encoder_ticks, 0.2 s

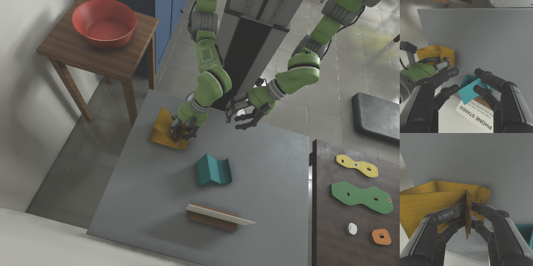R joints -16 -31 57 83 27 -125 -38, 443 -167 59, 22 -23 -95, -4 97 -24, 0, tips 18 -4 141, 18 8 144, -18 5 144, -18 -7 145. L joints -21 -38 49 112 57 -114 -20, 382 -6 144, 31 -47 -82, -1 87 -50, 28, tips 19 22 147, 18 -22 147, -18 -22 147, -18 22 147. Torso joints 721. Base. Camera 789 -137 776, -45 5 -89, -23 96 17
1865,1695,2701,2997,2358,624,1613,0,18,-4,141,18,8,144,-18,5,144,-18,-7,145,1810,1610,2606,3323,2696,750,1821,28,19,22,147,18,-22,147,-18,-22,147,-18,22,147,721,0,0,2048

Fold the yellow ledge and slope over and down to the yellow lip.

1866,1696,2700,2997,2359,627,1611,0,18,-5,141,18,9,144,-18,6,144,-18,-7,145,1810,1610,2606,3323,2696,750,1822,29,19,22,147,18,-22,147,-18,-22,147,-18,22,147,721,0,0,2048
